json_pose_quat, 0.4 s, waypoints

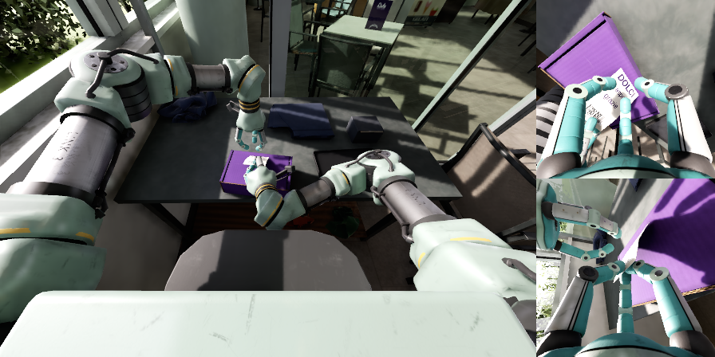R 483 43 934, 90 24 -37, -40 7 -92, 0, tips 0 -9 146, 5 2 145, -5 3 146. L 580 55 938, 0 1 -100, 99 -15 0, 31, tips 0 23 147, 20 -12 146, -20 -12 147. Base. Camera 100 0 1401, 58 0 -82, 0 -100 0
{"right": {"position": [0.483, 0.043, 0.934], "rotation": [0.472, -0.612, 0.558, -0.302], "gripper": 0.000, "thumb": [0.000, -0.009, 0.146], "index": [0.005, 0.002, 0.145], "middle": [-0.005, 0.003, 0.146]}, "left": {"position": [0.580, 0.055, 0.938], "rotation": [0.003, -0.759, -0.651, 0.000], "gripper": 0.031, "thumb": [0.000, 0.023, 0.147], "index": [0.020, -0.012, 0.146], "middle": [-0.020, -0.012, 0.147]}, "base": [0.000, 0.000, 0.000]}

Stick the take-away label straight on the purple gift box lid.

{"right": {"position": [0.477, 0.045, 0.904], "rotation": [0.470, -0.610, 0.561, -0.304], "gripper": 0.001, "thumb": [0.000, 0.003, 0.140], "index": [-0.009, -0.005, 0.135], "middle": [0.011, -0.006, 0.135]}, "left": {"position": [0.551, 0.036, 0.915], "rotation": [0.003, -0.762, -0.647, 0.000], "thumb": [0.000, 0.023, 0.146], "index": [0.021, -0.012, 0.147], "middle": [-0.020, -0.012, 0.146]}}
